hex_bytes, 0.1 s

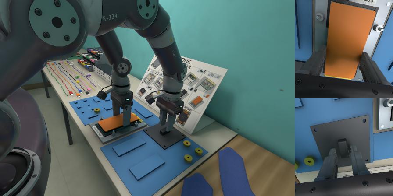R 103 375 509, 0 100 0, -62 0 78, 30. L -81 384 555, 0 100 0, -62 0 79, 73. Base. Camera 421, 3 46 89, 100 -8 0

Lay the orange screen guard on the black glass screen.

800800800800800800AE480080080D800800800490800800800
